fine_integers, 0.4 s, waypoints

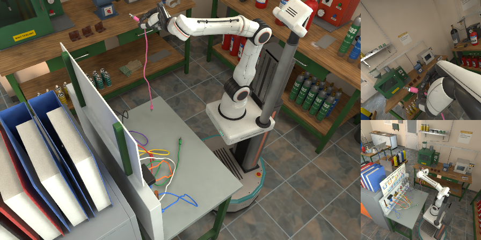R 514 -245 658, 71 -55 -43, -61 -79 0, 0, tips 23 56 156, 26 75 158, 9 64 89, -14 61 79, -31 59 72. Base. Camera 831 953 1409, -26 -58 -77, -92 39 1
51409,-24454,65801,22773,-7679,14271,0,2306,5649,15582,2625,7459,15803,932,6379,8880,-1448,6138,7906,-3118,5920,7205,0,0,0

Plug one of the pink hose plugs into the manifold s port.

51503,-23227,65613,22822,-7683,14237,0,2643,7289,14660,2974,5937,14853,929,6386,8880,-1502,6207,7897,-3025,5869,7269,-7,0,2
